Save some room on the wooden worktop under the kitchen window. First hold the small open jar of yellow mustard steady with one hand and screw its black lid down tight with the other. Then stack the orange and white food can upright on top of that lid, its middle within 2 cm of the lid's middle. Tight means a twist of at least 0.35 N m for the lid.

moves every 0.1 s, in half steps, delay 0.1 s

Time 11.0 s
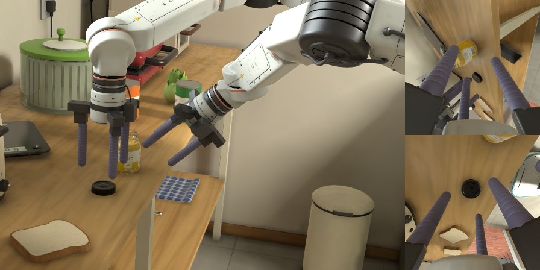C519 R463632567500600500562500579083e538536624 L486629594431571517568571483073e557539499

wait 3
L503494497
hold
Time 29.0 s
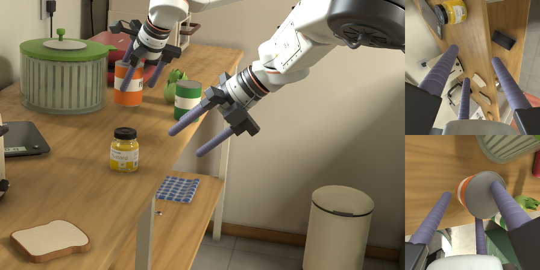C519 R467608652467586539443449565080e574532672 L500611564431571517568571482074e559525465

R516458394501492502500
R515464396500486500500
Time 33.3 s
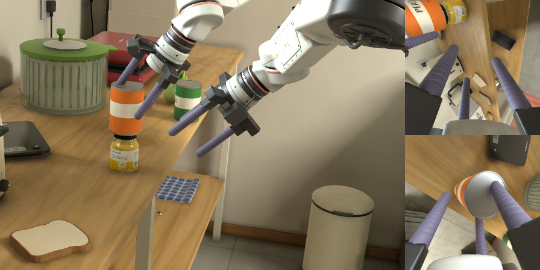C519 R472607598449586509416449515080e566528665 L500611564431570517568571482074e559525465

hold
R504502499500500500527
hold
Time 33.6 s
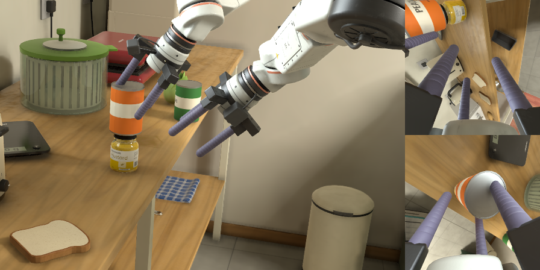C519 R472607598449586509416449515080e566528665 L500611564431570517568571482074e559525465

hold
hold
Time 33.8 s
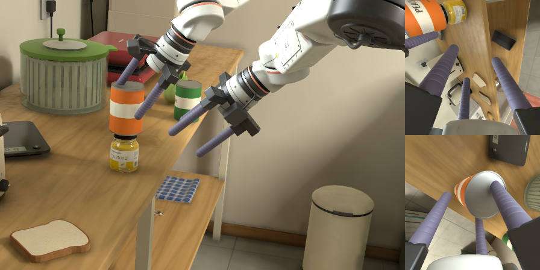C519 R473608598450586509415449515097e566528665 L500611564431571517568571482074e559525465

hold
R506490498
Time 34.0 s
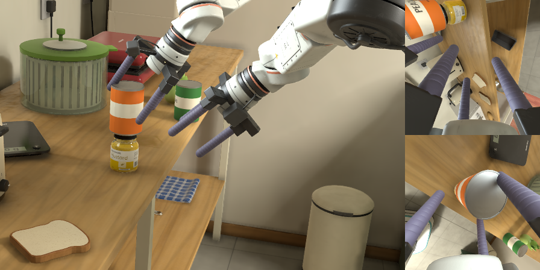C519 R473608598450586509415449515107e566529665 L500611564431571517568571482074e559525465

R512482498
R521466494
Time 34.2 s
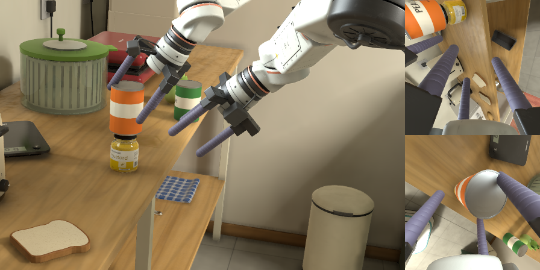C519 R473607598449586509416449515107e567528665 L500611564431571517568571482074e559525465

R531450493
R544440492
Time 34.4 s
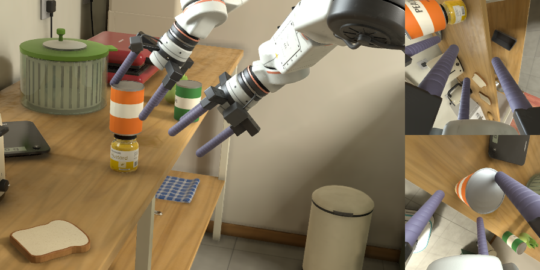C519 R475603597449586509416448515107e569527666 L500611564431571517568571482074e559525465

R559440493
R566446494
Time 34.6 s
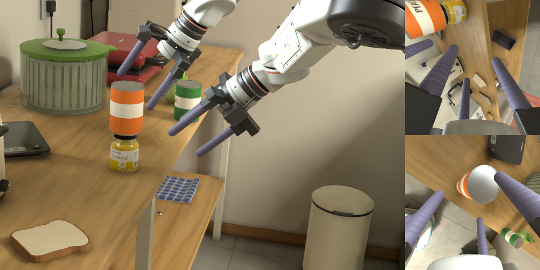C519 R481596596449586509416448515107e573525669 L500611564431571517568571482074e559525465

R570458493
R560470495
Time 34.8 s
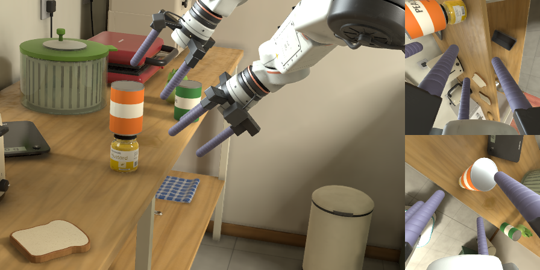C519 R488591596449585509416448515107e577525671 L500611564431570517568571482074e559525465

R542480497
R525490497
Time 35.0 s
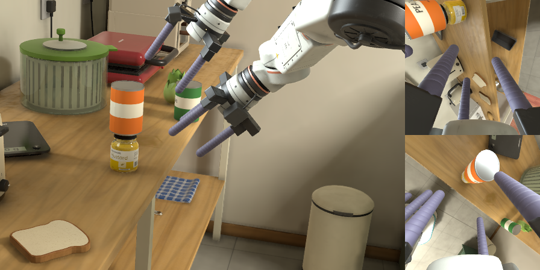C519 R494588596449585509416448515107e579525673 L500611564431570517568571482074e559525465

hold
R504498499
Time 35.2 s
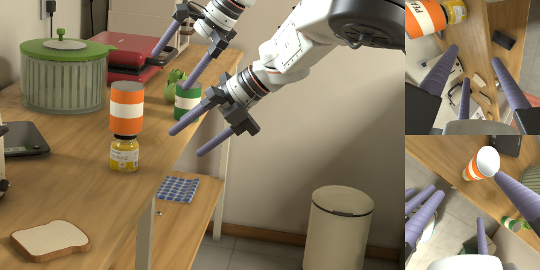C519 R496587595449586509416448515107e580525673 L500611564431571517568571482074e559525465

hold
hold
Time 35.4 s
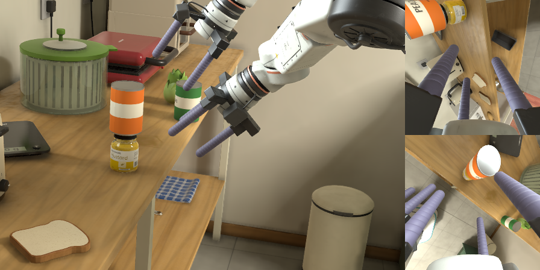C519 R496587595449586509416449515107e580525673 L500611564431571517568571482074e559525465

hold
hold
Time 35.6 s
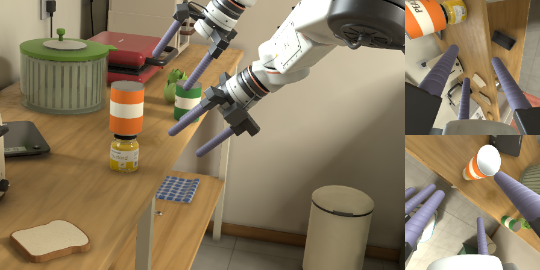C519 R496587596449586509416449515107e580525673 L500611564431571517568571482074e559525465

hold
hold
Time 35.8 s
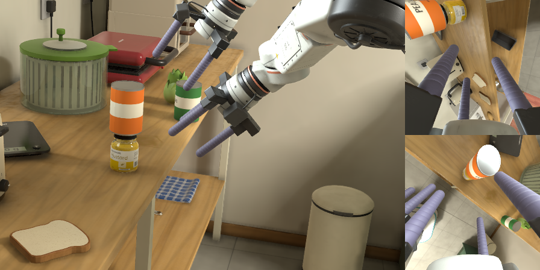C519 R496587596449586509416449515107e580525673 L500611564431571517568571482074e559525465

hold
hold
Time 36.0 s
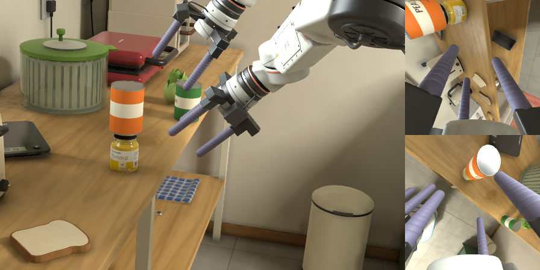C519 R496587596449586509416449515107e580525673 L500611564431571517568571482074e559525465

hold
hold
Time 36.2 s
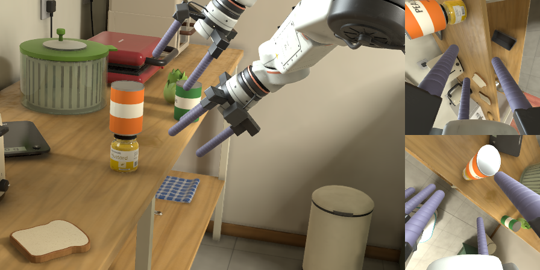C519 R496587596449586509416449515107e580525673 L500611564431571517568571482074e559525465

done
